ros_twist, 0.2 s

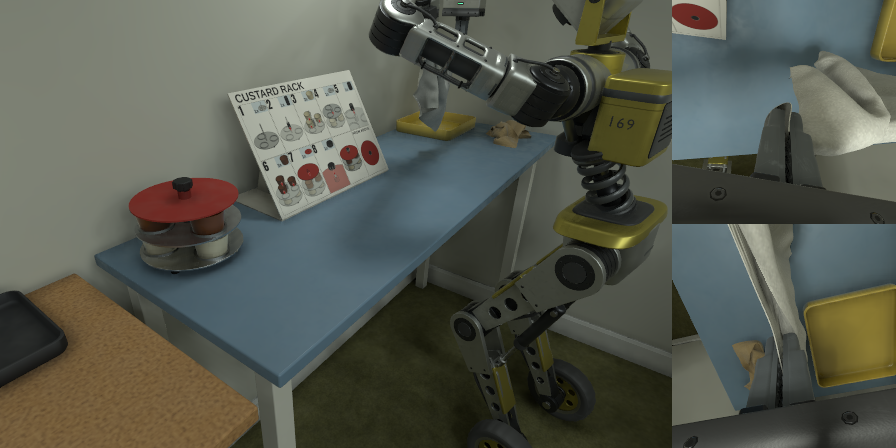R 478 -143 323, -1 1 -100, 98 18 -1, 2. L 435 106 321, 10 -24 -97, 4 -97 24, 2. Base. Camera -344 1077 463, 66 -59 -46, -66 -75 0

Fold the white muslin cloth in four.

right_twist: {linear: {x: 0.000, y: 0.000, z: 0.000}, angular: {x: 0.00, y: 0.00, z: 0.00}}
right_gripper: {position: 0.000}
left_twist: {linear: {x: 0.000, y: 0.004, z: 0.000}, angular: {x: -0.09, y: -0.20, z: -0.55}}
left_gripper: {position: 0.000}
cmd_vel: {linear: {x: 0.000, y: 0.000}, angular: {z: 0.00}}
